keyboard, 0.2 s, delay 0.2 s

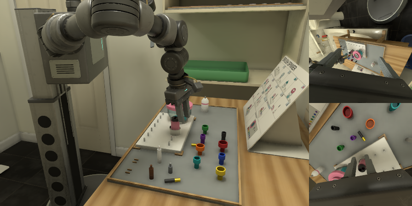R 97 332 758, 17 98 11, -63 20 -75, 25. L -47 109 1209, -7 80 -59, 53 53 66, 110. Base. Camera 440, -1 35 94, 100 2 0

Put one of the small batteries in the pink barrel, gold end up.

R> d3 f6 s4 i2 e16 j1
